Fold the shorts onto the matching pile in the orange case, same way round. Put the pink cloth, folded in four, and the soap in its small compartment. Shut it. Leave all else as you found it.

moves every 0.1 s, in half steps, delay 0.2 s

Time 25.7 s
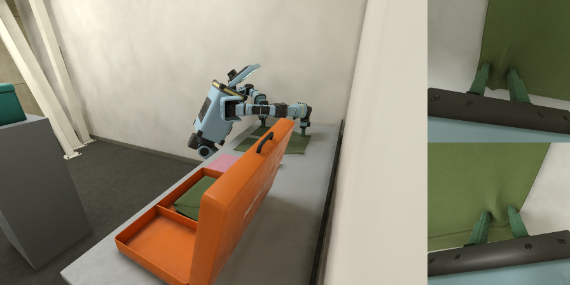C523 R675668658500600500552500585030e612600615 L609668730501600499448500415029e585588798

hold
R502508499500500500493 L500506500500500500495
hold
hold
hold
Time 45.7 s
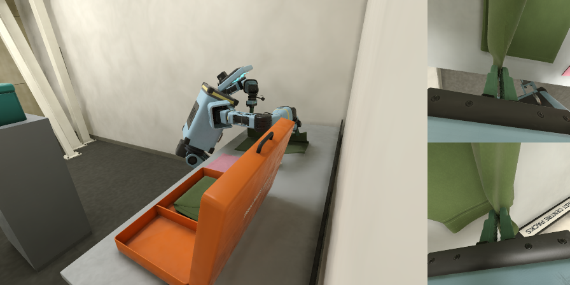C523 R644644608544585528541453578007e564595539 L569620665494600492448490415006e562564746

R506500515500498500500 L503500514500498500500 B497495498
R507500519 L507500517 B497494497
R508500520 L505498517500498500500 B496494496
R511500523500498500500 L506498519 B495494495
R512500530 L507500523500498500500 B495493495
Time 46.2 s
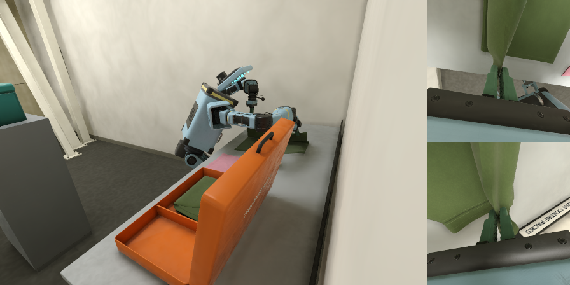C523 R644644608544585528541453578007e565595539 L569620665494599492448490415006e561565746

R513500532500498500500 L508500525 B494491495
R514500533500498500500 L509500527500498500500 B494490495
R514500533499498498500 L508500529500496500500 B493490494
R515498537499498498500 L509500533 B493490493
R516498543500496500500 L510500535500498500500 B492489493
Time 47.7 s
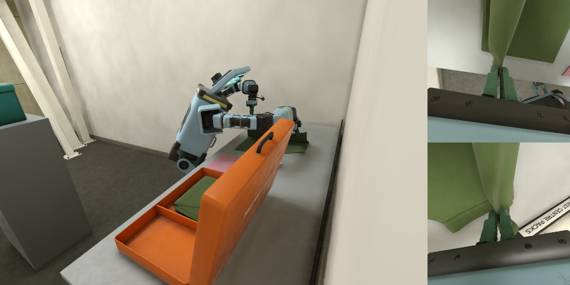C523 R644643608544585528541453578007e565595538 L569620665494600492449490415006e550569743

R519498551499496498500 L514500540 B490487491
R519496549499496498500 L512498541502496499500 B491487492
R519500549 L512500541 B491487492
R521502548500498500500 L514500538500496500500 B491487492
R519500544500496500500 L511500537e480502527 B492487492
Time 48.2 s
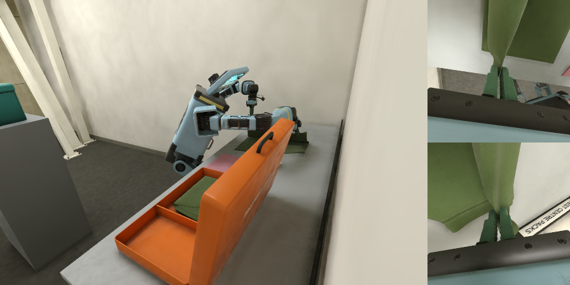C523 R645644609544585527541453578007e563596540 L569620666495600492449490415006e544572741

R517498543 L511500537500498500500 B492488492
R516500541500498500500 L511500535500498500500 B492489493
R515500539501498497500 L509500532500496500500 B492489493
R515500538501496497500 L509498532 B493489494
R515500533 L509498527500498500500 B493490494
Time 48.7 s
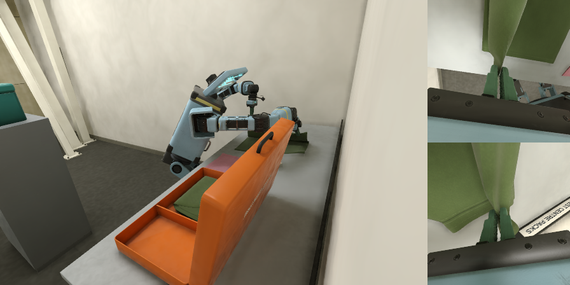C523 R645644609545585528541453578007e560596544 L569620665494599492448490415006e538573738

R514500531500498500500 L509500527500498500500 B494491494
R511500531 L508502525 B494492495
R512498528 L507500524500498500500 B495493496
R510498524500498500500 L507500519 B496494496
R508500521 L506500517500498500500 B496494496
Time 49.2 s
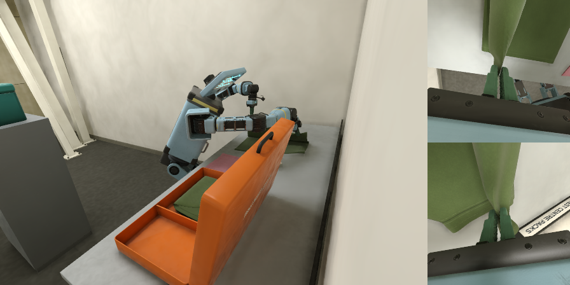C523 R645644609545585528541453578007e557597548 L569620665494599492448490415006e534575736

R508502516 L504500514 B496495497
R506498513 L502498511 B497496498
R504498510 L503500508 B498497498
R504500507 L503502505500498500500
L502500503
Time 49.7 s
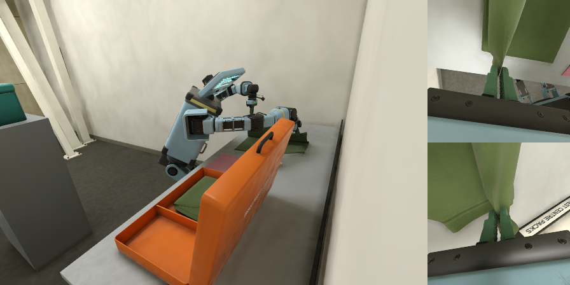C523 R644643608544585528541453578007e555597550 L569620665494599491448490415006e533576735

hold
hold
hold
hold
R500500500
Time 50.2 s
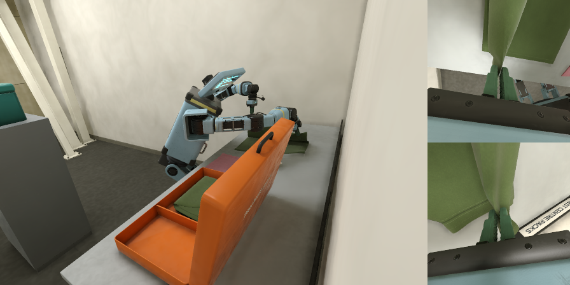C523 R645644609545585528541453578007e555597551 L569620665494599491449490415006e532576735

hold
L499500498
R499500498 L496500493503500498500
R498502497 L494500490505500497500
R496504493503500501500 L492500486507500496500
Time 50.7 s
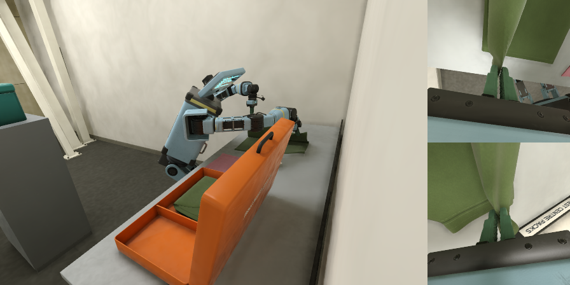C523 R644644609545585528541453578007e555597551 L569620665495600492449491415006e533576734

R496504493 L491500482508500495500
R496504493502498499500 L490500480510500494500
R496506493502498499500 L487500480510502494500
R496506493503498501500 L486500478510502494500
R496506493504500500500 L487502475510500494500
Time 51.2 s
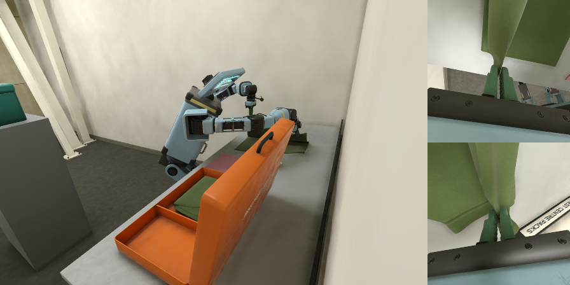C523 R643645607545584530541451577007e555598547 L566620660500600501448501415006e536573730

R494508494504500500500 L486502473512500493500
R495508492503498501500 L482502471512500493500
R495506492504498502500 L482502471512500493500
R495508492506498501500 L483502473515500493500
R495510492 L482504471515500493500e515472453
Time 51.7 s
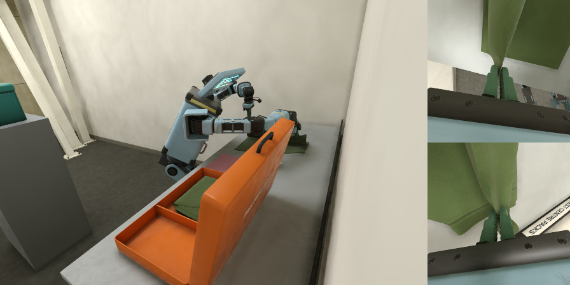C523 R642647605544584533540449576007e554600542 L562621653507599512448514415006e540568721

R496510493504500500500 L483508468514500492500e516476450
R496510493504500500500 L480514468514500492500
R496512493506498501500 L480522468512500493500
R496512493506498501500 L480528468512502493500
R499512494506498501500 L480534468514502492500
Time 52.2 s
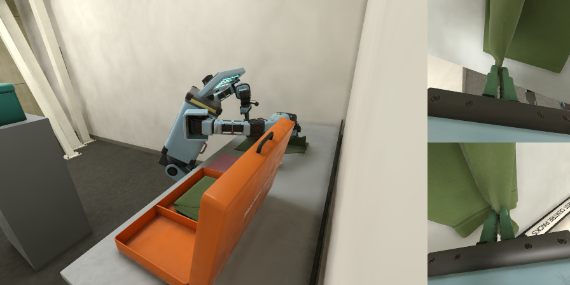C523 R641650603543582538539445574007e553603538 L557624644515596525450529418006e545563707

R499512494506498501500 L480538468514500492500
R497512492 L480540468512500493500
R496512493506500501500 L482538471512500493490
R497512495506498501500 L482538476512500493500
R497512495506498501500 L485538476510500494500e509508438
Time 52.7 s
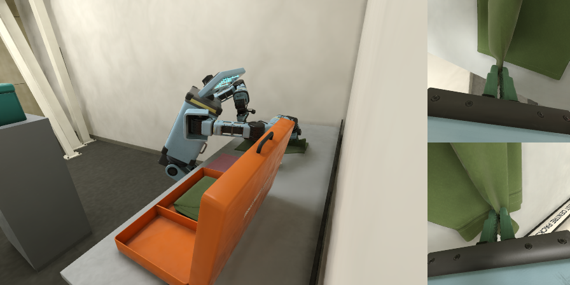C523 R640653601542581542539442572007e553606535 L552635636522591536453542423005e550565689

R499512494 L486536478510500494500
R500512496506498501500 L487534480510500494500
R498510497506498501500 L488536481510500494500
R498512497506500501500 L489536483510500494500
R498510497 L489534483508500495500
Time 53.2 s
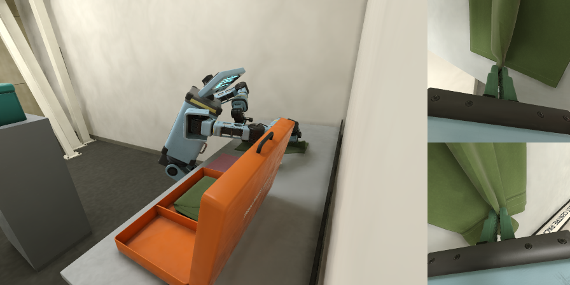C523 R639656600540579547539439569007e552609533 L548645630528585545456553428005e552569673

R500510496503498501500 L489534486507500496500
R501508497504498502500 L491532489507500496500
R499510498504498502500 L494530490507500496500
R499508498503500501500 L494528490507502496500
R500508496504500500500 L495526492505500497500
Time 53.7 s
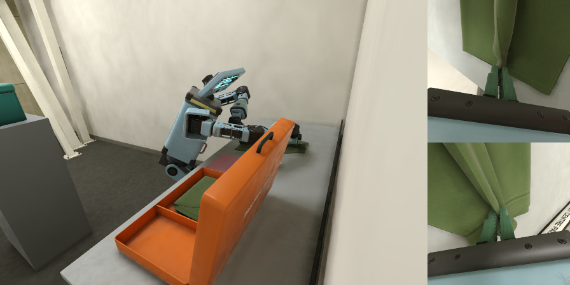C523 R639659599538578550539437568007e551611533 L546654626532580551459560432005e552575661

R501506497 L495524492505500497500
R501506497503500501500 L497520495
R500504500 L498514497503500498500e502518492
L498508497
L499502498
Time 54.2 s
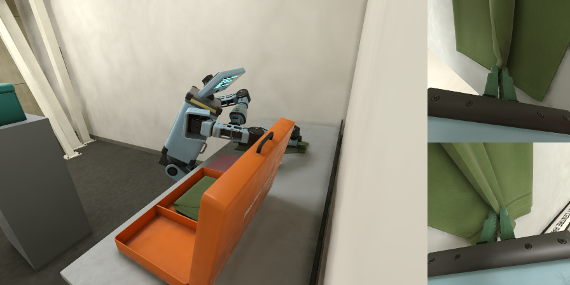C523 R639661598538576552539436566007e551613532 L545660624534577555460564435005e552580655

hold
hold
hold
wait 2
L500500500500500500514
L500500500500500500504
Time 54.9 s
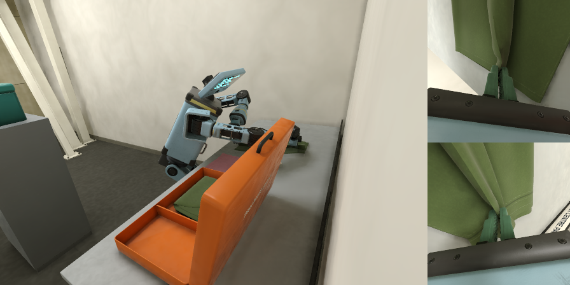C523 R639661598538576552539436566007e551613532 L545660624534576555460565435005e552580655

R500500500500500500508 L500500500501500502503
hold
R499498498500498500510 L499498498500500500509
R499496498 L499496498
R499496498500500500508 L499496498500500500509
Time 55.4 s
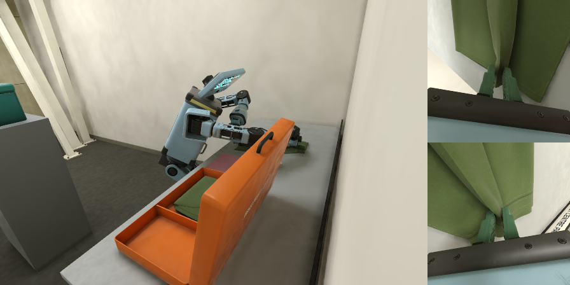C523 R639661598537576553538436566025e551613531 L544660624533576555460565435024e552581655

R499496498 L499494498
R497494495500500500506 L497492495498500501506
R495490492498500501500 L494490490
R493486485495500503504 L490486485497500502504
R489478479492500505500 L486480478492500505500
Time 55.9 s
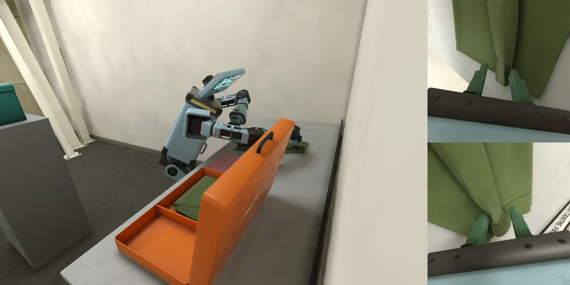C523 R638659597537577552538436567039e550612530 L544658622533577554460564434039e552580654

R484472475490502506505 L485476476490500506504
R479470478488500507500 L490472485488500507500
R477468482487500510503 L496468493486500508504
R474464485486500511500 L502462499485500510500
R470460490484500512504 L504460500483500511503
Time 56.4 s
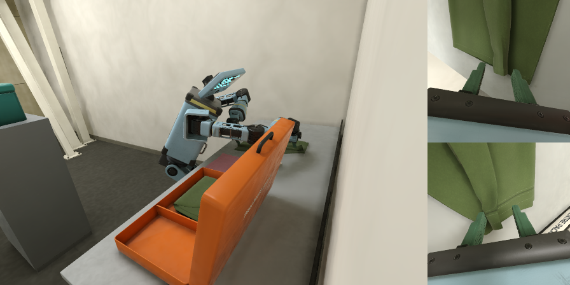C523 R633651591532584544543446572051e550605525 L541651618528584546456554428051e552576658

R469456491482500513500 L506458501481500512500
R467454492482498513500 L507456503481500512503
R467456497483498515500 L508456505483500511500
R467456500483500515504 L509458506483500511500
R468458498482500513500 L511460507483500511500e497484556
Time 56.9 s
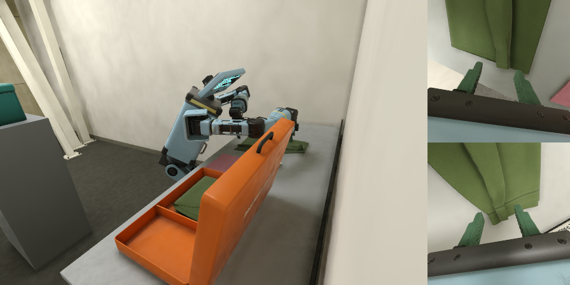C523 R625640589521593530548463580055e551595526 L542639618519593531451536421057e553572673

R471462499484500512500 L513462509483498511503e495486553
R475468501489500512500 L511468507486498508500e497496544
R481476500490500511500 L509476506490500506500
R490486499 L507486503
R497494499 L503496501498500501500
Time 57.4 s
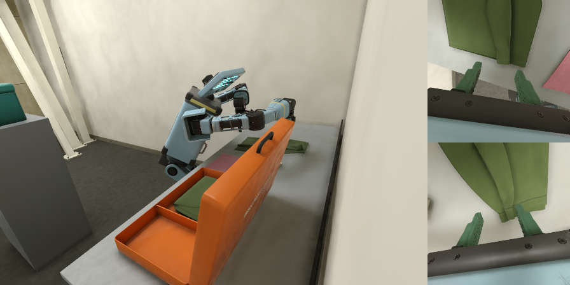C523 R617630589510598518551480583059e551587531 L545630621511598517449520417060e553570686

L500500500
R500500500
R499502503498500501507 L503502501500500500507
R502510511495500503500 L513510501497500502500
R503518520492500503508 L523520502492500505517
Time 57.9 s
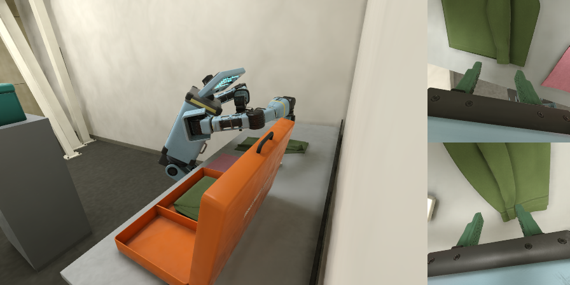C523 R617629589510598517551481584066e551586531 L546629621510598517448519417061e553570687

R504528528489500505500 L533528503488500507500
R504534533486500508507 L536534501488500507511
R504540533486500508500 L538540500488500507500
R504546533487500506505 L536546501485500507506
R504550528489500505500 L532550502489498505500
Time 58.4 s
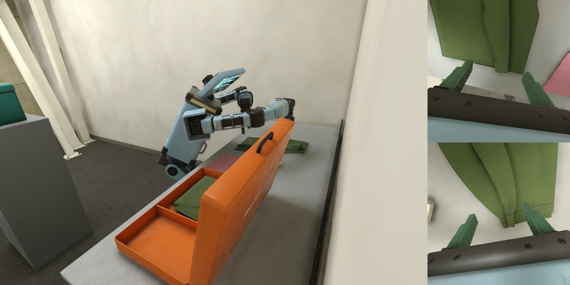C523 R618637596504600506552493585081e554588546 L554638621503600507448508415089e554579694

R501552525492500505500 L527554502493498504500
R502554518 L520554502495500503500
R501554513 L515554502e501526506
R501552509 L510550501
R499548506 L507546500
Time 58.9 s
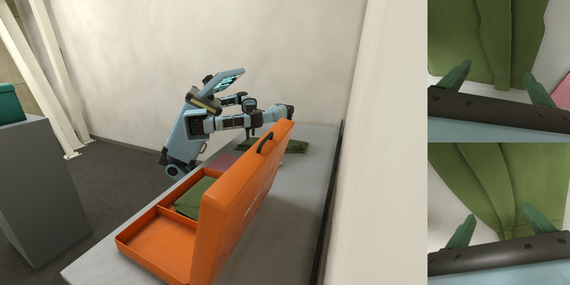C523 R618652602500600500552500585086e555596558 L561652622499600500448500415095e555590697

R499540503 L504540500
R499530503 L502530499
R499516503 L500516500
R500504500
hold
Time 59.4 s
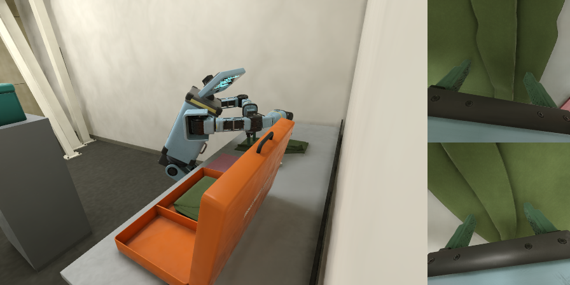C523 R618662603500600500552500585086e555601559 L562661622500600500448500415095e555595697

hold
R500506500498500501500 L500506500
R500512500 L500512500
R501516502 L500514500
R502514499 L502512499
R500510500 L500508500
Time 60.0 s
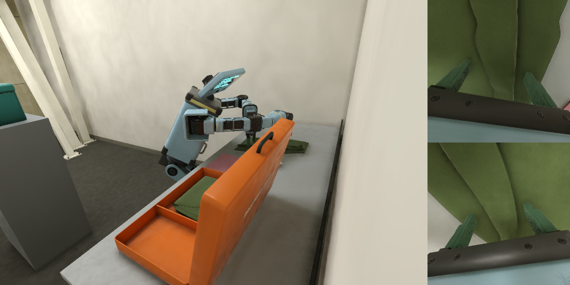C523 R618663603500600500552500585086e555602560 L562663622500600500448500415095e555596697

hold
R500500500 L500500500
hold
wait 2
L500502500
R500502500
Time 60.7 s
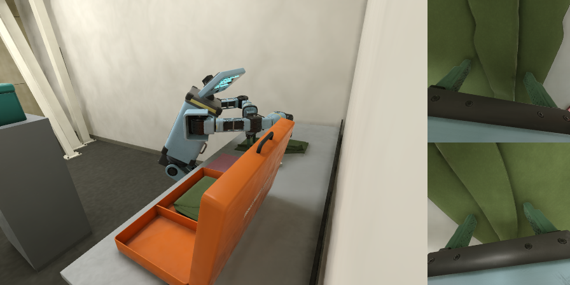C523 R618665603500600500552500585086e555603560 L562665622500600500448500415095e555597697

L500502500
R500502500 L500502500
R500502500
L500502500
R500502500
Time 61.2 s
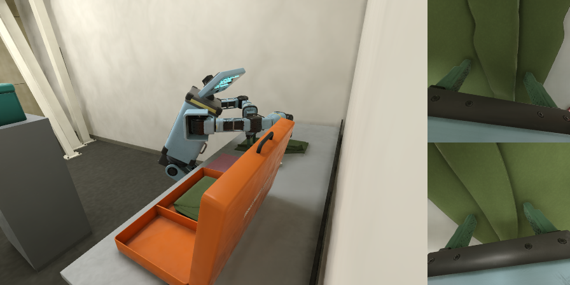C523 R618665603500600500552500585086e554603561 L562665622500600500448500415095e555597697

R500502500 L500502500
R500502500 L500502500
R500502500 L500502500
R500502500 L500502500
R500502500
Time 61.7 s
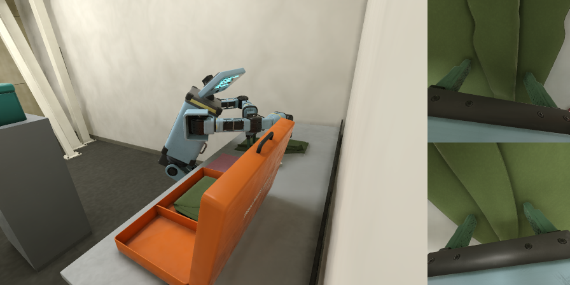C523 R618666603500600500552500585086e554603561 L562666622500600500448500415095e555598696

R500502500 L500502500
R500502500
L500502500
hold
hold
hold
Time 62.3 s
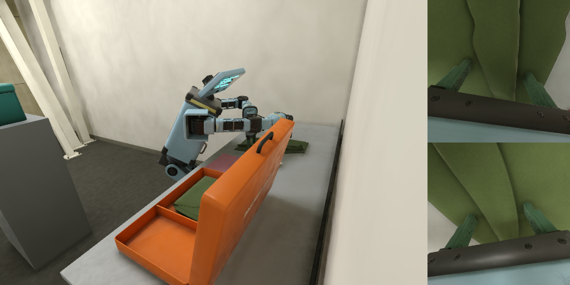C523 R618666603500600500552500585086e554604561 L562666622500600500448500415095e555598696

R498500497 L497500495
R496500493 L495500492
R493500488 L493500488
R492500486 L492500486
R490500485 L489500483
R489500483500498500500 L488500481499502498500
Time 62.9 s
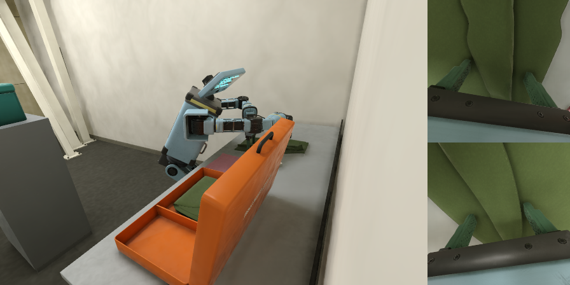C523 R617666601500600500552500585086e555603556 L561666619500600500448500415095e556598694

R490500480 L488500481
R488502481500500500500 L486500481
R488502481 L486500481
R488500481 L487500480
R488500481 L487500480
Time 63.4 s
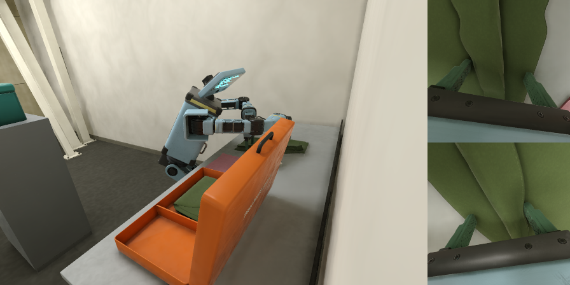C523 R614666596500600500552500586086e555603547 L557666614501600500447500415095e557599689

R489500483 L487500480
R492500484 L489500483
R492500486 L490500485
R493500488 L493500488
R495500492 L495500492
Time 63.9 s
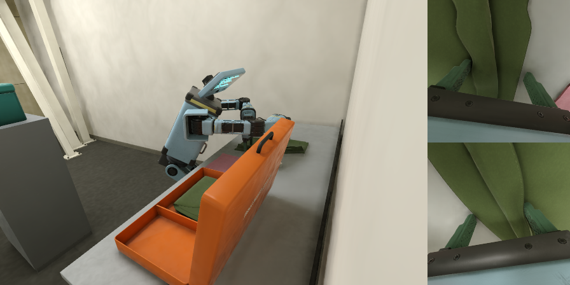C523 R611666592500600500552500586086e554602540 L554666609501600500447500415095e557599684

L497500495
R499500498
hold
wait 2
R498500497 L496500498
R496500493 L493500493e500494493
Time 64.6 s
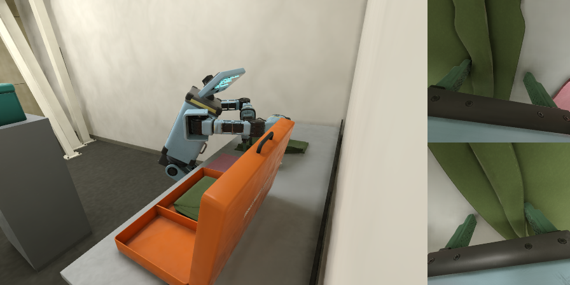C523 R611666590500600500552500586086e554602538 L553666608501600500447500415095e557599683

R494500490 L491500489e500494486
R492502491 L492500486
R493502488 L492500486
R492500486 L489498486
R489500486 L487500482
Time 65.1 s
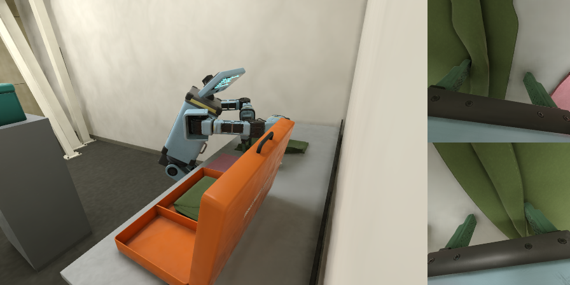C523 R609666588500600500552500586086e553602535 L551666605501600500447500415095e557599680

R488500484 L487500482
R489500483 L487500482499498503500
R489500483 L486500481
R488500484 L486500481500500500500
R487498482 L485500479
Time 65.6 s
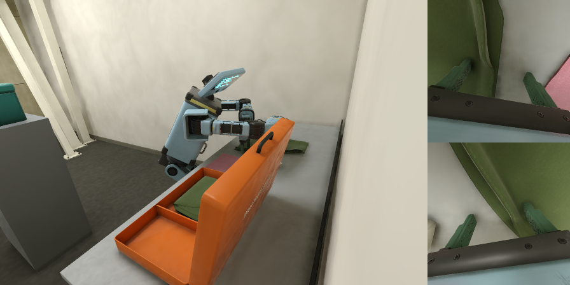C523 R606666584500600500552500586086e551602529 L547666600499600500448499415095e557600675

R487498482 L486500481
R488500481 L486500481
R488500481 L486500481
R487498482 L485498479
R488498484 L486498481
